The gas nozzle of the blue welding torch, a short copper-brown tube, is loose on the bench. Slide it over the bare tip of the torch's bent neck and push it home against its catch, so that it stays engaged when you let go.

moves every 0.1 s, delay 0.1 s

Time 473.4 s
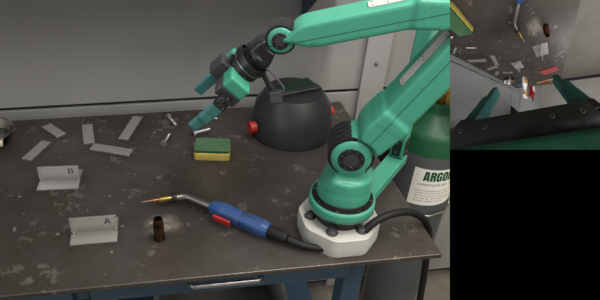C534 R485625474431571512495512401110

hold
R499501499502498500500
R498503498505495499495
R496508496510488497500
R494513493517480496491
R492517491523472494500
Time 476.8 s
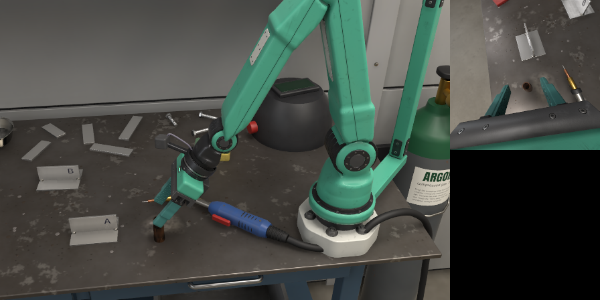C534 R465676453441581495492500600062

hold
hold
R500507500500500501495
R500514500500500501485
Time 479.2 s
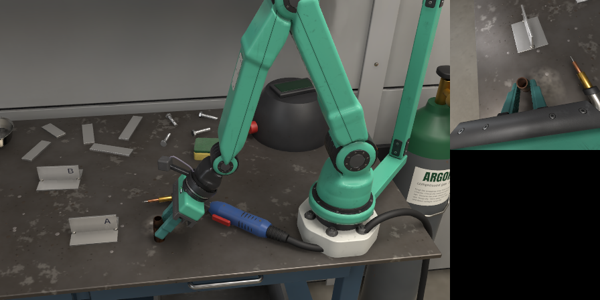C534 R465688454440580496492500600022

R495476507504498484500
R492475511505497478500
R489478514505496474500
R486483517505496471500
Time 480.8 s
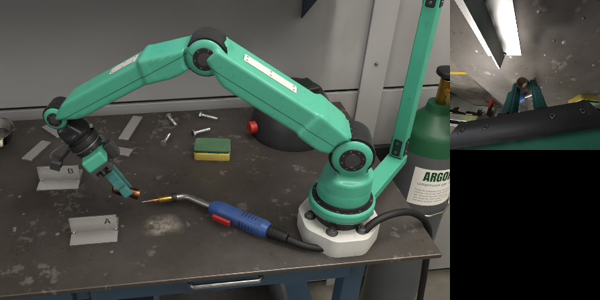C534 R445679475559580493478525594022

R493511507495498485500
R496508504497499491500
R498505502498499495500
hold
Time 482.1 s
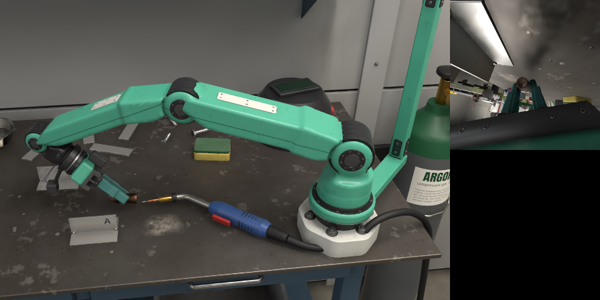C534 R445688478577563489483537591022

R522507504497500497500
R521502505497500499500
R520500504497500500500
R519499504497500500500
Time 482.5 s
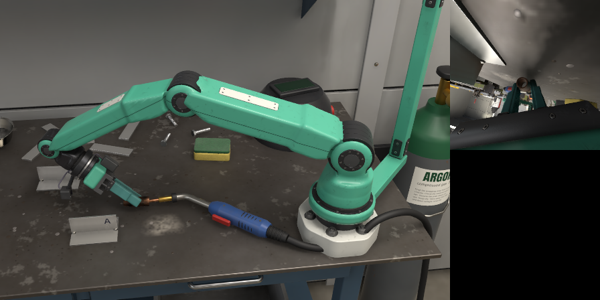C534 R452690480578561487484541590022

R518499504497500499500
R517499504497500499500
R518500504497500499500
R516500503
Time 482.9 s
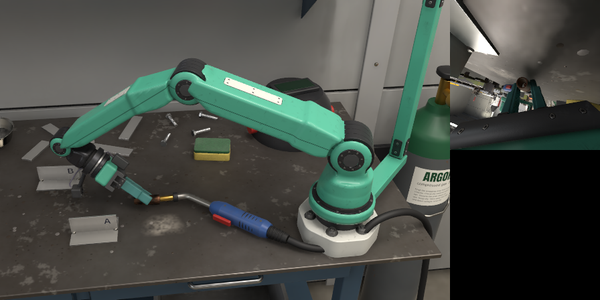C534 R458689481579559485484544588022

R513500502498500500500
R508500501
R505500501
hold
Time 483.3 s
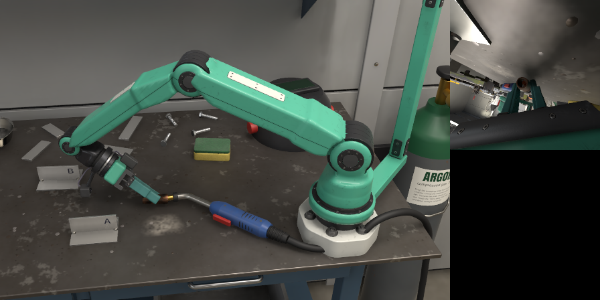C534 R462689481579559484484545588022

hold
hold
hold
R500500500500500500510
R500500500500500500508
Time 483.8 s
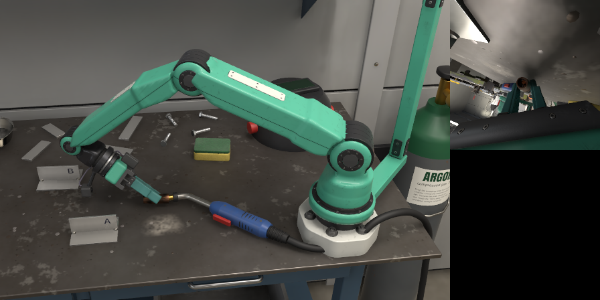C534 R462689482579559484484545588022

hold
hold
R499497502499500500504
R499492504499500501500
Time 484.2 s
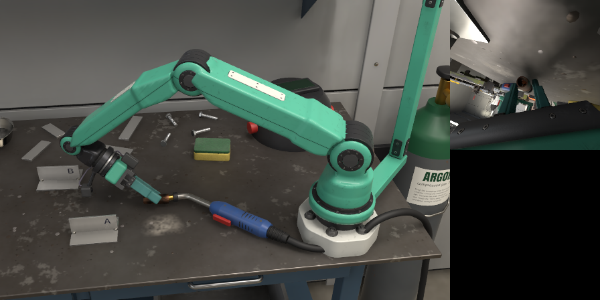C534 R462689482579559484484546588030

R498485508497499505515
R498479511494496511500
R498480511489490517510
R499486508484483523500
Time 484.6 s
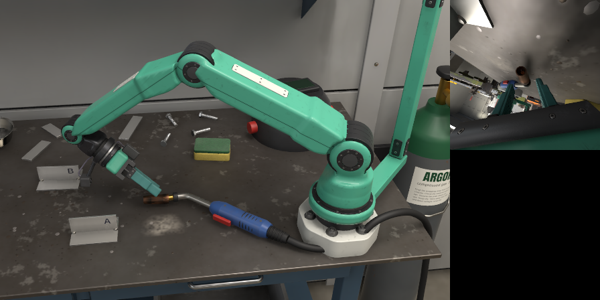C534 R461684485573566483476549584055

R500494504481476526509
R501499502481471528500
R502501500483468528509
R502502499485467527500
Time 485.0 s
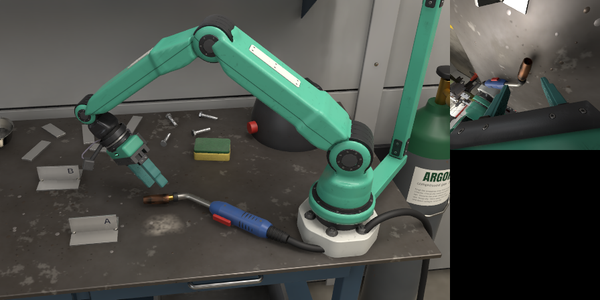C534 R462683486555582486439551560073

R502503499487465527508
R501503499489464526500
R501503499491462526509
R501502499494462525500
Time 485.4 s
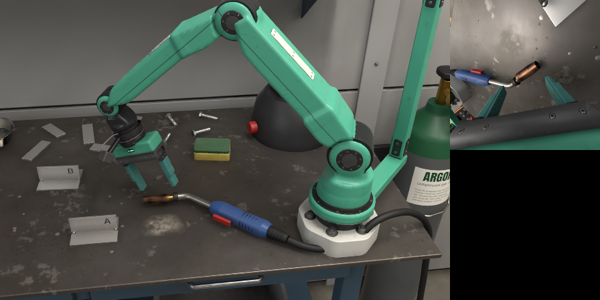C534 R462684486532594492408533522090

R501502499496462524508
R501501499498462523500
R501501499500467519500
R501500500501475514500
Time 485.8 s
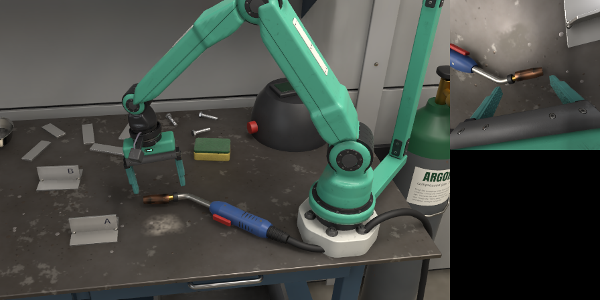C534 R462684485509600498402508480098

R501500500501484509500
R500500500501491505500
R500500500501496502503
R500500500
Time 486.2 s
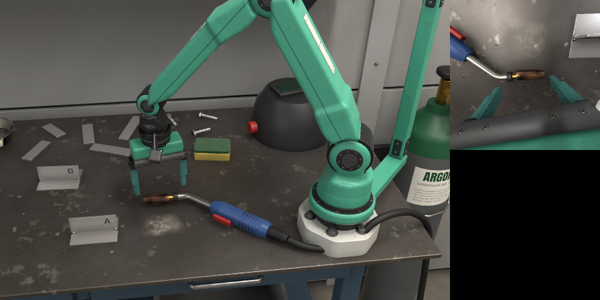C534 R463684485501600500406501466098

hold
R500500500500500500500
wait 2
R500504500
R501508500500500500496
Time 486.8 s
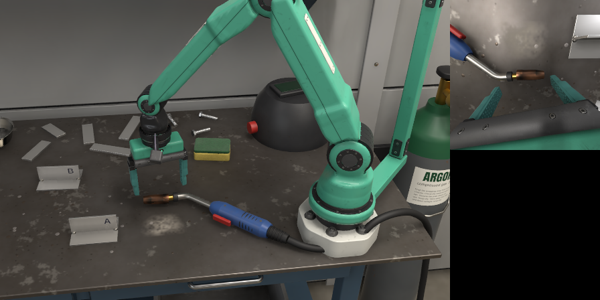C534 R463684485501600500406500466101

R501515500
R501519500500500501495
R501518500
R501514500
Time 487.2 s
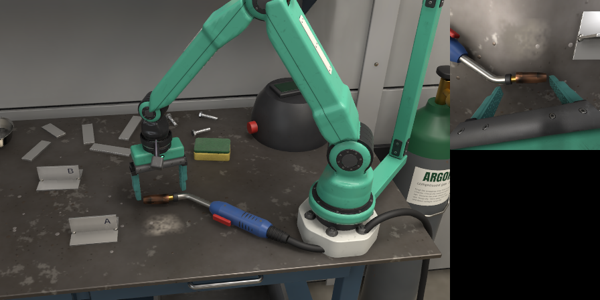C534 R463690485500600500406500466096

R501509500
R500505500500500500460
R499502500500500500460
R498501499500500500460
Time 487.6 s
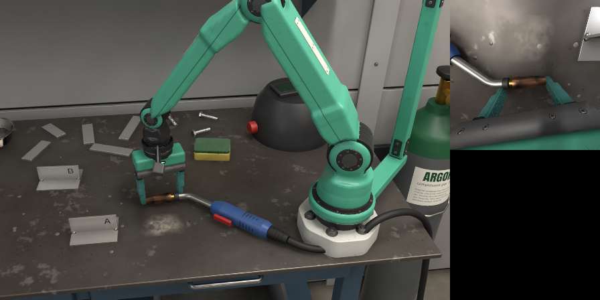C534 R463692485500600500406500466070

R497501499500500501460
R497500499500500501460
R498500500500499501460
hold
R498500500500498501500
R498500500500497501500
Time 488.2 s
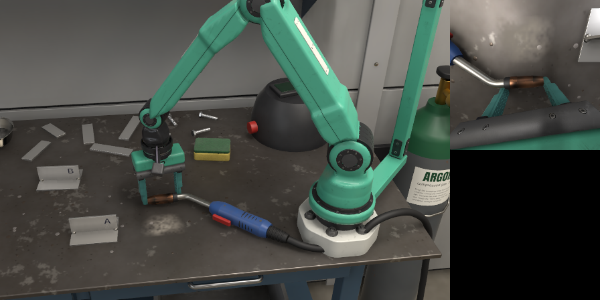C534 R463692485501600500406501466070

hold
R499500500
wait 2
R499500500500498501515
hold
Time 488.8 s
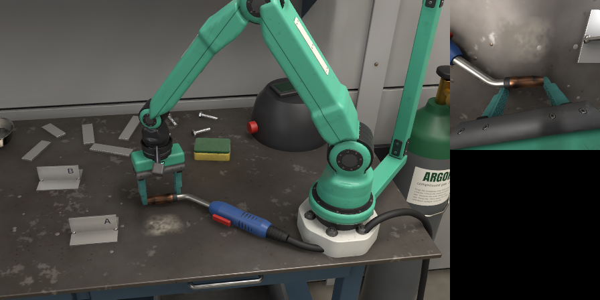C534 R463692485500600500406500465070

hold
hold
hold
R500496500
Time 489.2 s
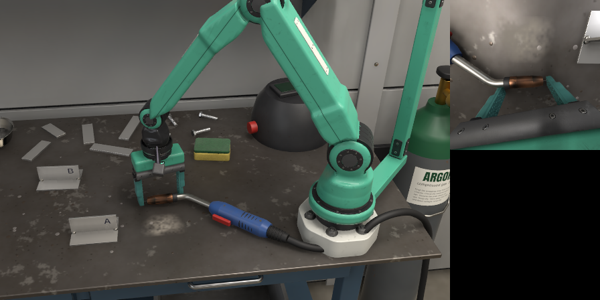C534 R463692485500600500407500463085

R500490500500500501507
R499479500501501504500
R499467500502503507500
R498462501503506514500
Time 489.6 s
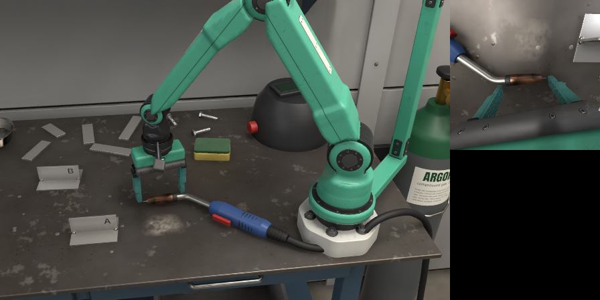C534 R462686485496600501407497464092

R498463501503510520504
R498467501503513526500
R498470500503515529500
R498472500501516531500
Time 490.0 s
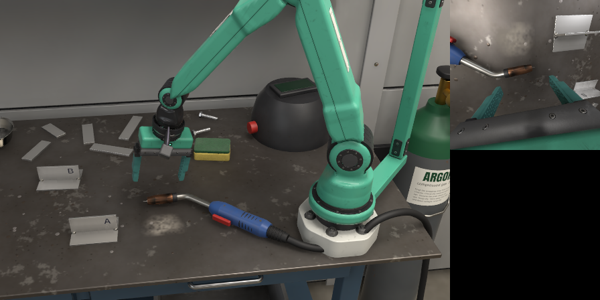C534 R462675485471595507407473476096

R498472500500516532504
R498472501499515532500
R499472501498513531500
R499476501498511527500
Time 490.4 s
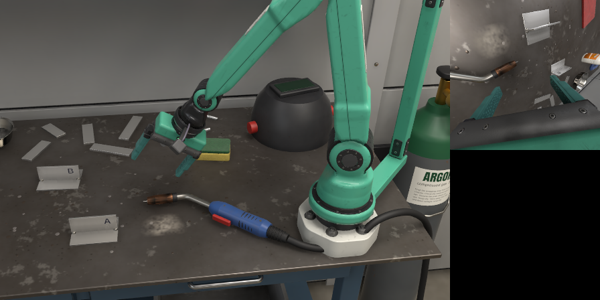C534 R461666485441579514419441492100

R500482500498508521500
R500489500498505513500
hold
hold
